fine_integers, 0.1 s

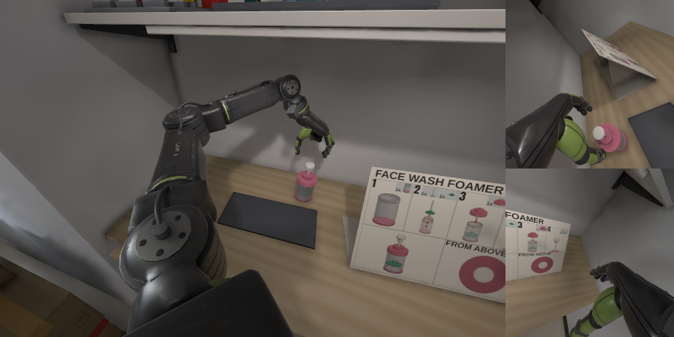R 545 -162 358, 0 0 -100, 100 0 0, 96, tips 15 -12 123, 21 106 124, 4 106 125, -13 107 122, -28 104 102. L 490 463 228, 0 0 -100, -82 57 0, 73, tips 15 -3 124, 23 -90 125, 6 -90 126, -10 -40 62, -21 -40 57. Base. Head 62 38. Camera 64 78 584, 37 69 -62, 88 -47 0
54532,-16152,35808,-22198,-22202,48,9600,1495,-1203,12306,2111,10565,12424,395,10633,12532,-1254,10669,12162,-2815,10436,10223,49031,46301,22757,14499,-27825,24,7255,1508,-280,12407,2331,-9026,12546,580,-9044,12552,-996,-4046,6223,-2145,-3978,5658,0,0,0,10815,6647

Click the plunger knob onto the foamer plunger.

54498,-16143,35819,-22197,-22198,48,9600,1492,-1200,12307,2112,10562,12425,393,10631,12533,-1256,10666,12164,-2816,10434,10224,47107,45232,24919,14475,-27801,32,7304,1515,-188,12384,2325,-9127,12535,576,-9140,12543,-995,-4042,6359,-2116,-3938,5862,-1,0,1,10810,6645
